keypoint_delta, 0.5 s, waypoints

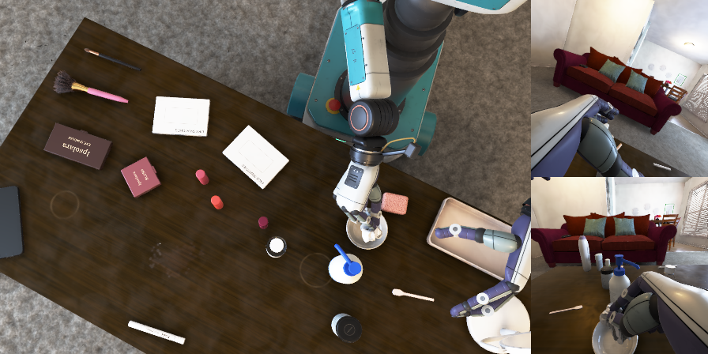R 212 953 102, 40 75 -54, -69 -14 -71, 0, tips 20 41 123, 24 52 120, 5 42 120, -8 29 63, -17 31 56. L 271 699 3, -90 41 -11, -7 11 99, 93, tips 15 10 122, 21 -103 119, 4 -105 123, -13 -106 119, -28 -101 98. Camera 1043, 0 98 20, 100 0 0

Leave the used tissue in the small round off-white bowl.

R509550494500500500500500500t497519492i497491497m499497498r500500499l501500501 L499500500
